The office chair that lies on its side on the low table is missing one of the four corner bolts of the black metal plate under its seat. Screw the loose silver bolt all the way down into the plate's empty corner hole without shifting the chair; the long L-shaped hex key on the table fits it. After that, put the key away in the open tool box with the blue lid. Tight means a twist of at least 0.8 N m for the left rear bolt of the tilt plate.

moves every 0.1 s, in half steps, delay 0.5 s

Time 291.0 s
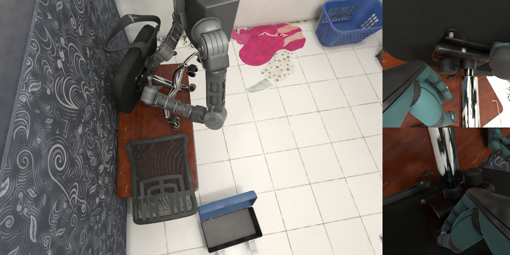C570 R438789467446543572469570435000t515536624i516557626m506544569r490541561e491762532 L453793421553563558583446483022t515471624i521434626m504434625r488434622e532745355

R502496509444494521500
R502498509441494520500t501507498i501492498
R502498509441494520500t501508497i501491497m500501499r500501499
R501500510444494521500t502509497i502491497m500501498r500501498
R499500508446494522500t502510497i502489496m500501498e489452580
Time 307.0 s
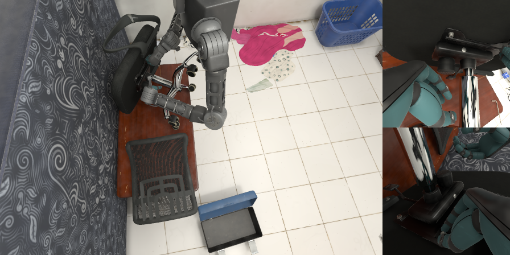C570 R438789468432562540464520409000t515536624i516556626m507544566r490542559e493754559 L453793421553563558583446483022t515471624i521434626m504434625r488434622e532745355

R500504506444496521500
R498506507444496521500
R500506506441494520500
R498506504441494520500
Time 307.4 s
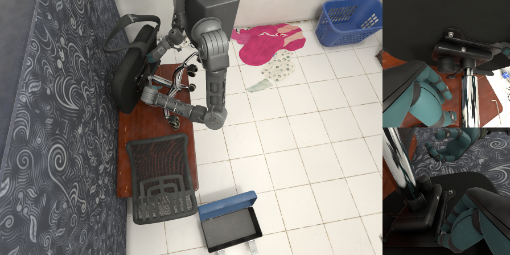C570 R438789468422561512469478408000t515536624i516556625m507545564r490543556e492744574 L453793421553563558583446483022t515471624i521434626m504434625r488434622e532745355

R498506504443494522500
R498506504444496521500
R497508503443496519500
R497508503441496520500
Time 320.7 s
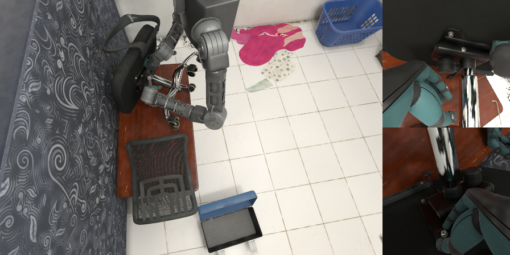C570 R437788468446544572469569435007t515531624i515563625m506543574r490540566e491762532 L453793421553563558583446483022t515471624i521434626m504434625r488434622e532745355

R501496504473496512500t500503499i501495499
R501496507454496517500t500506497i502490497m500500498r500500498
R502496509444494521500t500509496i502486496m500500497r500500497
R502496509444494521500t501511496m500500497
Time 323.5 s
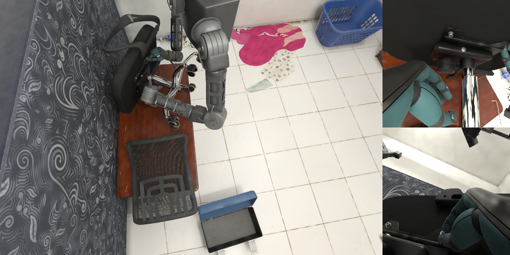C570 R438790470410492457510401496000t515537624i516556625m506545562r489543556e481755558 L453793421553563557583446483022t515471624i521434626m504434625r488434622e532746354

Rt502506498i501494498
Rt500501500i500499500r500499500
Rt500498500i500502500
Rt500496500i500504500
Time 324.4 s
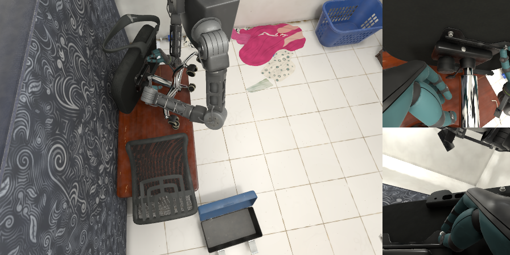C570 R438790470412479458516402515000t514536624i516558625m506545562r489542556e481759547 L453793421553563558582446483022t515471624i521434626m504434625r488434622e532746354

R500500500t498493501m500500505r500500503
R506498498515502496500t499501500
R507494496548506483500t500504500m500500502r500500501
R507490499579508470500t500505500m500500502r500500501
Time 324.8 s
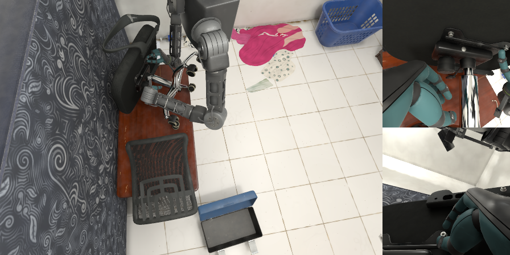C570 R438790470412479458516402515007t517532623i515565625m507544567r490541561e481759547 L453793421553563558583446483022t515471624i521434626m504434625r488434622e532746354

R503488503597510463500
R500486500604510462500
R501486492594508466500
R504490489579506470500e546460545
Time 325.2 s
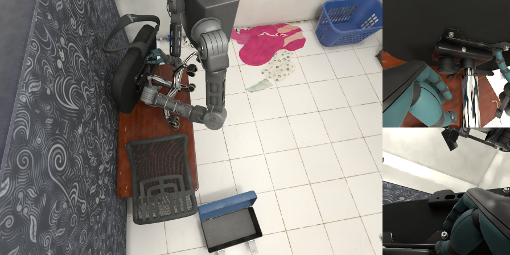C570 R438790469411484458514401508014t515525624i515565625m507543573r490540565e481759549 L453793421553563558583446483022t515471624i521434626m504434625r488434622e532746355

R502492490569506473500e559478518
R499494493564504477500e562494500
R498494494562504477500e542508485
R496494493560506478500e502522475
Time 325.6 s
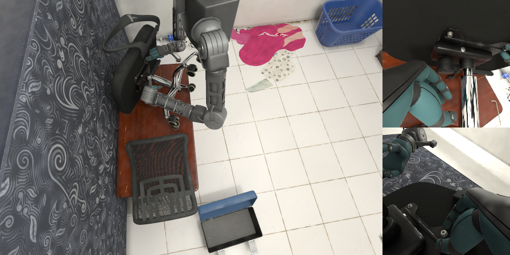C570 R438789470410532472488418444010t515529624i515565625m507543574r490540566e484746572 L453793422553563558583446483022t515471624i521434626m504434625r488434622e532746355

R498496491562506477500e472536461
R497500490570506475500e479552434
R495502491579506470500e497566400
R495502488587508466500
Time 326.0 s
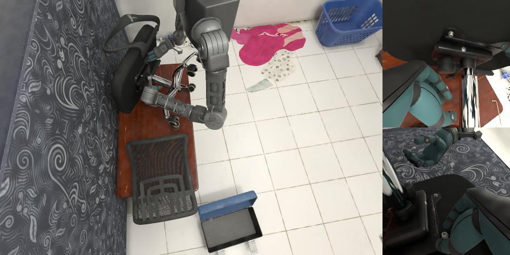C570 R438789469417556498473456414010t515529624i515565625m507543574r490540566e494741577 L453793421553563558583446483022t515471624i521434626m504434625r488434622e532745355

R493506488598508465500
R491506489597508463500
R494502492565506474500
hold
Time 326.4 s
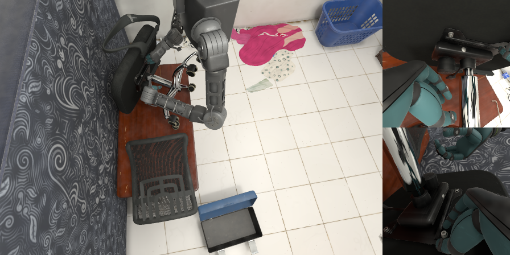C570 R438789469428563530464503407010t515529624i515565625m507543574r490540566e493748569 L453793422553563558583446483022t515471624i521434626m504434625r488434622e532745355

hold
hold
R498500501500500500500
Ri499500500
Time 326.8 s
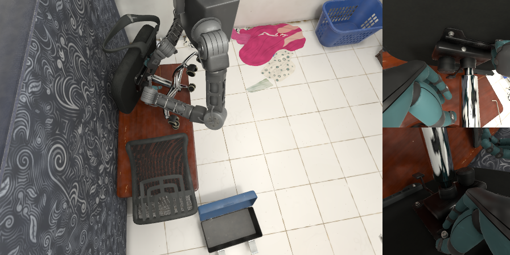C570 R437789468445546569468565431010t515529624i515565625m507543574r490540566e492761539 L453793421553563557583446483022t515471624i521434626m504434625r488434622e532746354

Rt500504500i500496500
R498500501
Rt500505500i501496500
Rt500505500i501495500
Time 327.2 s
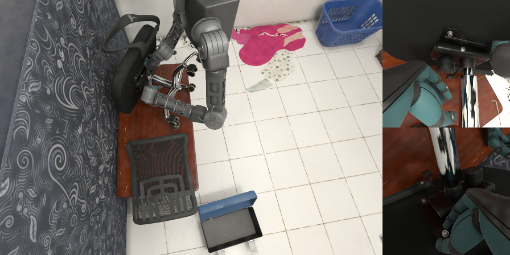C570 R437789468446543572469569435010t515529624i516565625m507543574r490540566e491762533 L453793422553563558582446483022t515471624i521434626m504434625r488434622e532745355

hold
Rt500505500i499500500
Rt499505500
Rt500505500
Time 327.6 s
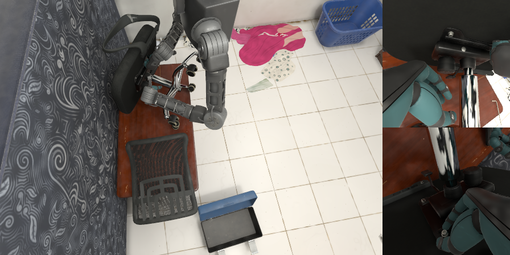C570 R437789468446543572469569435005t515532624i516561625m507543574r490540566e491762533 L453793421553563558583446483022t515471624i521434626m504434625r488434622e532746355

Rt500503499i501494499m500500499
Rt501504498i502490498m500500497r500500497
hold
Rt500507498i501490498m500500497r500500497
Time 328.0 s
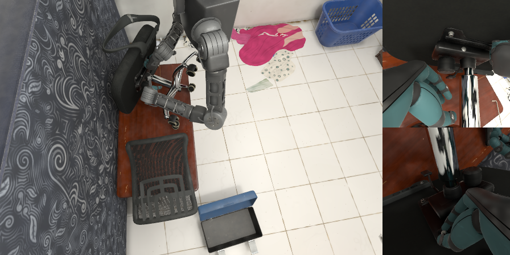C570 R437789468446543572469569435000t515537625i515560626m507543575r490540566e491762533 L453793421553563558583446483022t515471624i521434626m504434625r488434622e532745354

Rt500506498i501493498m500500497r500500497
Rm500500497
R500498503487498506500m500500497r500501498
R501496504466496513500r500501498
R504494507450496518500
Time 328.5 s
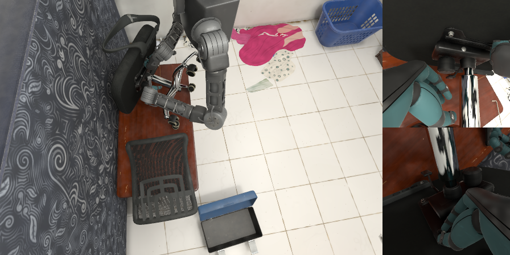C570 R437789468446543572469569435000t516537624i516558626m507543572r490540563e491762533 L453793421553563558583446483022t515471624i521434626m504434625r488434622e532746354

R502496509444494521500
R502496506444494521500i501492498m500501499
R502498506444494521500t501507498i501491497m500501498r500501499
R501498507444494521500t501506499i500492498
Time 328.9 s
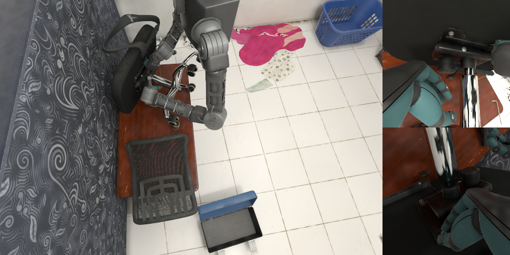C570 R437788468444546569468564431000t516537624i516558626m507544568r490541561e491762534 L453793421553563558583446483022t515471624i521434626m504434625r488434622e532746355

R502500509443494522500t501506499i500493498e491448589
R502500509443494522500
R499502508444494521500t501507498m500500501
R499502508444494521500t501508497i501492497m499500500
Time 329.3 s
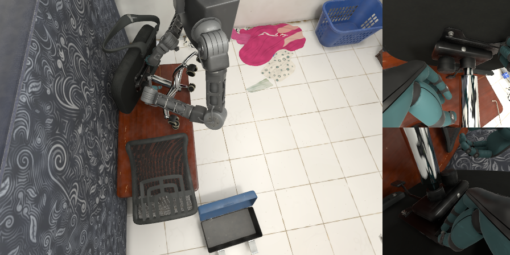C570 R437788468435560546464529411000t515538624i517558626m507544567r490541559e494757553 L453793421553563558583446483022t515471624i521434626m504434625r488434622e532745354

R499502508444496521500t501507498i501493498e483472533
R498504507444496521500t501508497i501492497m500500499
R500504506443494522500t501506498i501493498
R500504506441494520500
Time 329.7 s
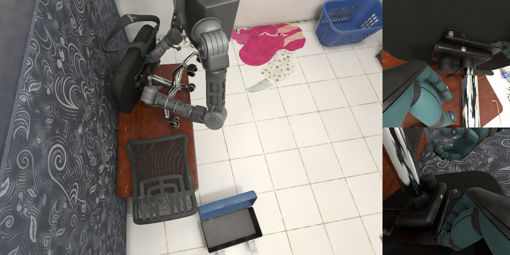C570 R437788469424562518467487406000t515537625i516558626m507544566r490542559e493747570 L453793421553563558583446483022t515471624i521434626m504434625r488434622e532745354

R500504506441494520500t501508498i501492498
R498504504443494519500t501509497i501491497m500500499r500500499
R498504504444494521500t501511497i502490496m500500498r500501498
R497506503444496521500t502512496i502489496
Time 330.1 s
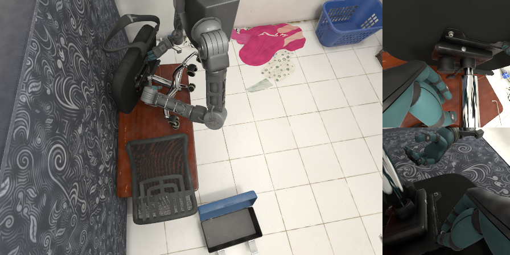C570 R437789469416553492475449418000t515537625i516557626m506545566r490542559e490741578 L453793421553563558583446483022t515471624i521434626m504434625r488434622e532745355

R498506501441496520500t502513496i502488496r500501498
R498506501441496520500t501513496m500500499
R497508500444494521500
R497508500444496521500i502489496
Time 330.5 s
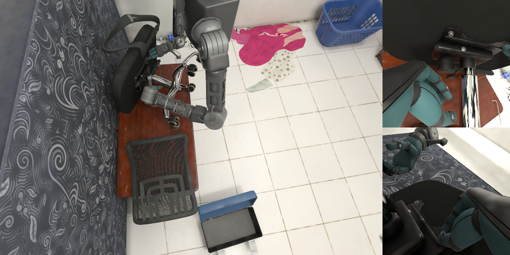C570 R437789470410533470489418444000t515537625i516557626m507545565r490542558e485743576 L453793421553563558583446483022t515471624i521434626m504434625r488434622e532745355

R496508498443496519500
R495504497458496515500
R495502494480498507500
Rt505512496
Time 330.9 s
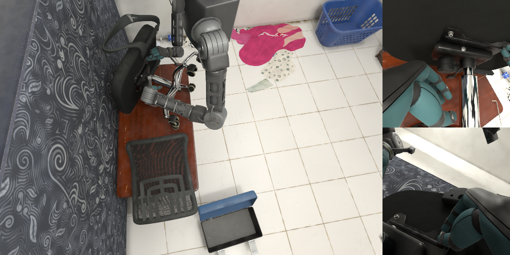C570 R438789470409505459504402480000t515537625i516556626m507545563r490543556e482751565 L453793421553563557583446483022t515471624i521434626m504434625r488434622e532745355

R493498498499502498500
Ri501491496
Rt502506498i500496498
Rt499500500i500501500
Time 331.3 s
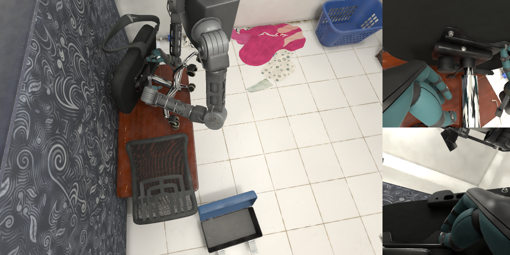C570 R438790470412480457516402513000t513538624i517556625m507545563r490543556e481758549 L453793421553563557582446483022t515471624i521434626m504434625r488434622e532745355

Rt499498500i500502500
Rt499496500i500504500
Rt500491500i499508500m500500502r500499503
Rt501490500m500497504r500498506
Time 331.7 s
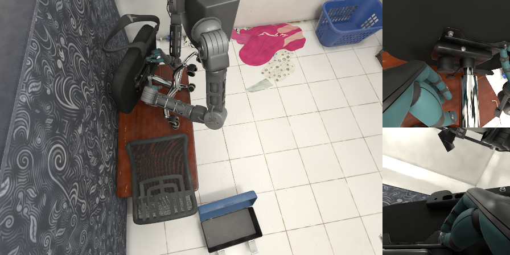C570 R438790470412479457516402514000t514537624i516556625m507545563r490543556e481759547 L453793421553563558582446483022t515471624i521434626m504434625r488434622e532745355

Rt502489500m500499507r500497507
Rt501489501m500500504r500498506
R497502500m500500503r500499504
R502500499t499498501m500500502r500500503
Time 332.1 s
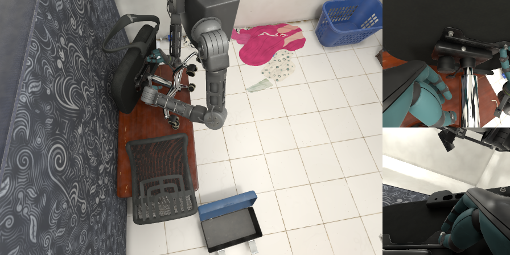C570 R438790470412479457516402514001t513536624i516559625m507545563r490543556e481759547 L453793421553563558582446483022t515471624i521434626m504434625r488434622e532745355

R506498498524504491500t499503500
R507492496557508478500t500505500m500500502
R506488500585510468500m499500502
R503486503601510462500t500502500m499500502
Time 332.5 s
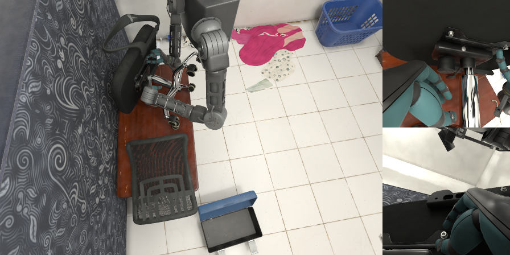C570 R437790470412479458516402514014t516525624i516565625m507543569r490540564e481759547 L453793421553563558583446483022t515471624i521434626m504434625r488434622e532745355

R500486497604510462500m500500502
R502488490590506467500m500501502
R503490487575504471500e549468537
R501492492568504475500e563484513
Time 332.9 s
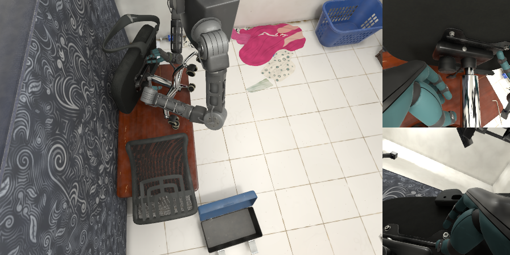C570 R438790469408505460503402481011t515528624i516565625m507543572r490540566e483753562 L453793421553563558583446483022t515471624i521434626m504434625r488434622e532745355

R500492494564506477500e563498494
R499494493563506479500e533512480
R497494490560504478500e490528469
R497498490562504477500e471540456
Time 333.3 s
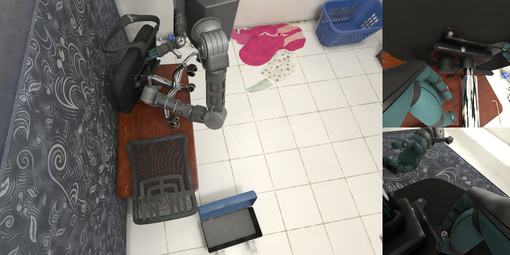C570 R438789469412543480482430431011t515528624i516565625m506543574r490540566e486743575 L453793421553563558583446483022t515471624i521434626m504434625r488434622e532745355

R495500491572506474500e485556426
R496502493582508470500e501568389
R495504488591508465500e503572354
R493506488601510462500e489566324
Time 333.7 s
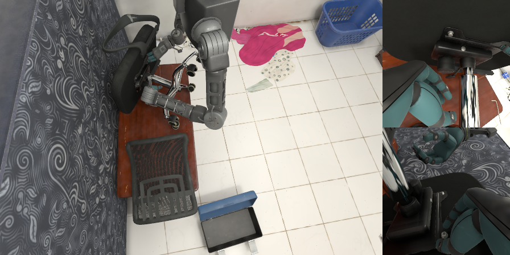C570 R438789468421561511468475409011t515528624i516565625m506544574r490540566e496744574 L453793421553563558582446483022t515471624i521434626m504434625r488434622e532745355

R491504489588508465500
R495500494553504479500
hold
Ri499500500
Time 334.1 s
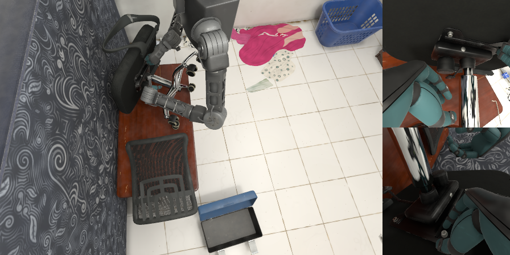C570 R437789469435559549464532413011t515528624i516565625m506544574r490540566e494756554 L453793421553563558582446483022t515471624i521434626m504434625r488434622e532746354

hold
hold
Rt500505500i500496500
R498502501
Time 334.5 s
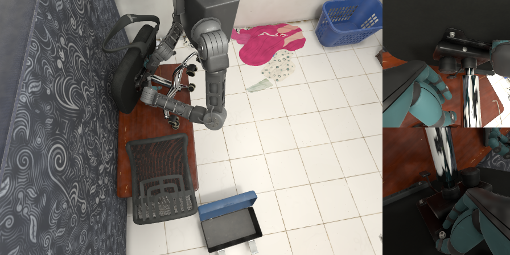C570 R436788467446543572469569435011t515528624i516565625m506544574r490540566e491762533 L453793421553563557583446484022t515471624i521434626m504434625r488434622e532745355

Rt500505500i501495500
Rt500505500i501495500
Rt500504500
R500500500496500501500t500505500i499500500
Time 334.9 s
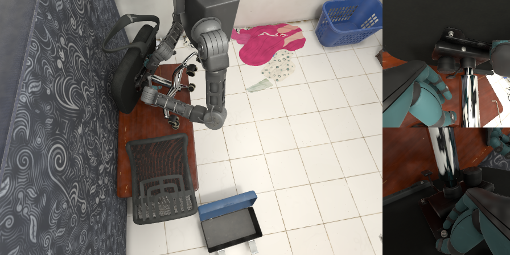C570 R437788468446543572469569435010t515528624i515565625m506544574r490540566e491762533 L453793421553563558583446483022t515471624i521434626m504434625r488434622e532745355

R500498503478498508500t500505500
R502496506458496515500t500502499i500497499
R502496509446494519500t500506498i501492498m500500498r500500499
R501496507444494521500t501509496i502489497m500500497r500500497
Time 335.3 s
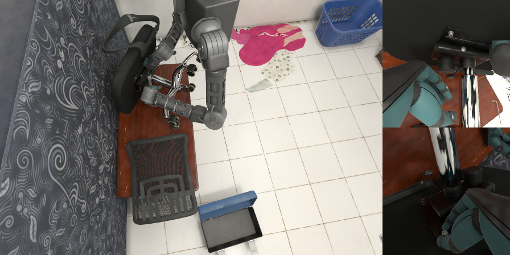C570 R436789468446543572469569435002t515535625i516560626m506544574r490540566e491762533 L453793421553563558583446483022t515471624i521434626m504434625r488434622e532745355

R501496507444494521500t501510497i502489497m500500497
R501498507444494521500t501510496i502488496m500500497r500500497
R502500509444496521500m500500497r500500497
R499500508444496521500m500500497
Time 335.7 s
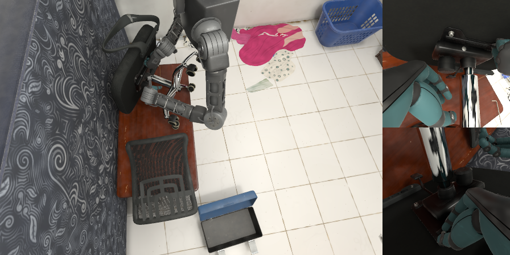C570 R437789468441552562466553423000t515537625i516559625m506544574r490540566e493761540 L453793421553563558583446483022t515471624i521434626m504434625r488434622e532745355

R501502507443494522500t502510497m500500497r500500497e492452569
R501502507444494523500
R499502508444494521500i501490496m500500497r500501497
R500502506444494521500e479478528
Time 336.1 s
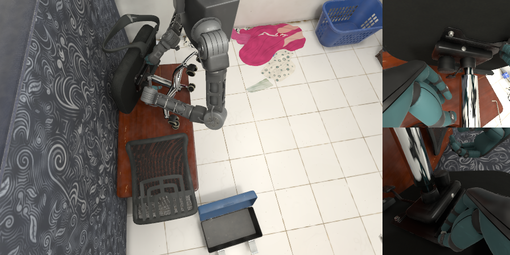C570 R437789469431563536465515408000t515538624i516557625m506544571r490540562e494753560 L453793421553563558583446483022t515471624i521434626m504434625r488434622e532745355

R500504506444494521500
R500504506443494522500m500500497r500501498
R500504506441494520500
R498504504441494520500
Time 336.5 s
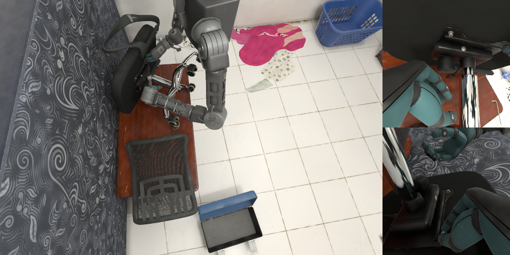C570 R437789469421560509470473409000t515538624i516557625m506544567r490540559e494744574 L453793421553563558583446483022t515471624i521434626m504434625r488434622e532745355

R498504504443494519500
R497504503444496521500
R498506501444496521500
R498506501441496520500
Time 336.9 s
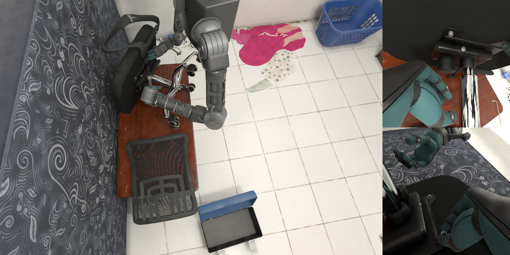C570 R437789469413547483480436425000t515538624i516557625m506544564r490542557e489741578 L453793421553563558583446483022t515471624i521434626m504434625r488434622e532745355

R497506500443494519500
R497506500444494521500
R496506498444496521500t503510497m500501499r500501500
R495506497446496519500
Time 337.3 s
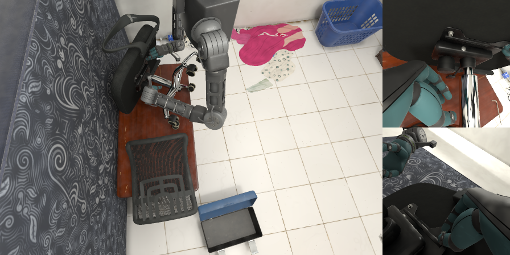C570 R437789470409520464496409460000t515537624i516557625m506544563r490542556e483748570 L453793421553563558583446483022t515471624i521434626m504434625r488434622e532745354

R493504495465498511500
R493500495485500504500
hold
hold
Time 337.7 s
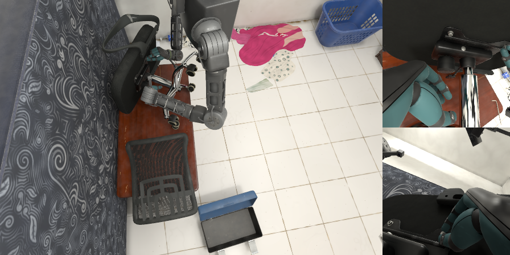C570 R437790470410495457509401493000t514537624i516556625m506544563r490542556e482754559 L453793422553563558582446483022t515471624i521434626m504434625r488434622e532745354

Rt503508497i501494498
Rt501503499i500498499
Rt500499500i500501500
Rt500497500i500503500
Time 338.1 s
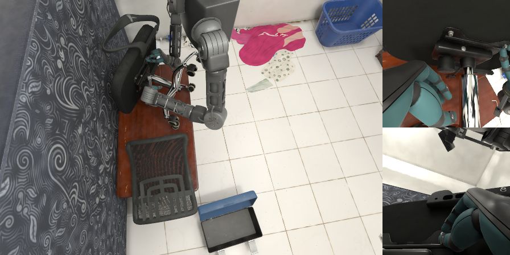C570 R437790470412479458516402514000t514537624i516556625m506545562r490543556e481759547 L453793421553563558583446483022t515471624i521434626m504434625r488434622e532745354

Rt500495500i499505500
Rt501491500i499508500m500499505r500498504
Rt501490501i499505501m500499504r500499505
R494500500t501490501i500503501m500499508r500499505
Rt499491501m500500504r500499506
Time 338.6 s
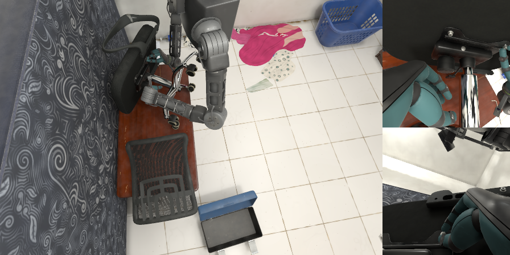C570 R437790470412479458516402514000t514536624i516557625m506545562r490543556e481759547 L453793421553563558582446483022t515471624i521434626m504434625r488434622e532745355

R498502501t498491501
R503500497507502496500t499498501m500500502r500499504
R506496498537506485500t499503500
R507490499573508472500t500505500m500500502
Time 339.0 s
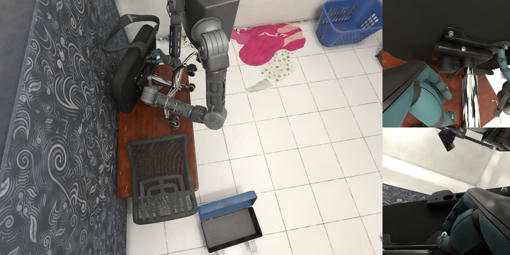C570 R437790469412479458516402514007t516532623i515564625m507544566r490542560e481759547 L453793421553563558583446483022t515471624i521434626m504434625r488434622e532745354

R505486503598510465500m500500502
R503486500606510461500m500500502
R501488492597508463500m500500502
R503490487582506470500e542456551
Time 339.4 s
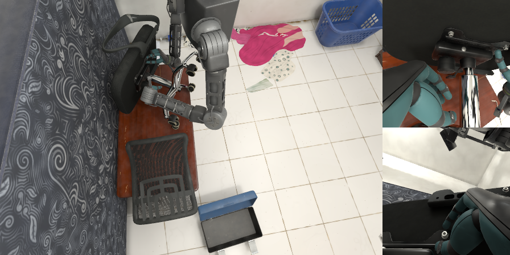C570 R437790469411482458515402510015t515524625i516565626m507544570r490540565e481759548 L453793421553563558583446483022t515471624i521434626m504434625r488434622e532745355

R502492490570504475500i499500500e559476524
R500494494566504476500e565490503
R499492496562506477500e554504486
R498492491560506478500e514518476
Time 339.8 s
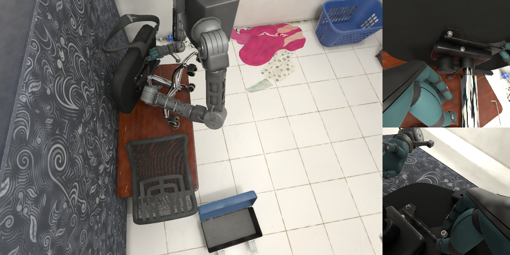C570 R437790470409530471489416447010t515529624i516565626m507544573r490540566e484747571 L453793422553563558583446483022t515471624i521434626m504434625r488434622e532745355

R497496490559506480500e476532465
R495500491564506477500e473546447
R496502493575506471500e492562413
R497502490584506466500e502570378
